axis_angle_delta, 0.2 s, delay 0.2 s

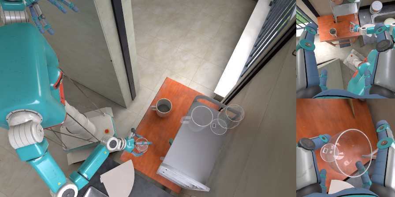R 430 -366 904, 70 -15 -69, -22 -98 -1, 72, tips 0 -45 123, 76 0 122, 0 41 123, -76 0 121. L 273 -25 1596, 37 -46 -81, -25 -89 39, 126, tips 0 73 123, 73 0 123, 0 -73 123, -73 0 123. Camera 421 -579 2153, 9 35 -93, 96 -27 -1

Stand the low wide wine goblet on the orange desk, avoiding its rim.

right position: 0.0 0.0 -2.2; rotation: -0.49 -0.83 0.27 0.1; gripper: 5.7; thumb: 0.0 1.8 -0.3; index: 0.0 0.0 0.0; middle: 0.0 -2.4 -0.6; ring: 0.0 0.0 0.0
left position: 0.0 0.0 0.0
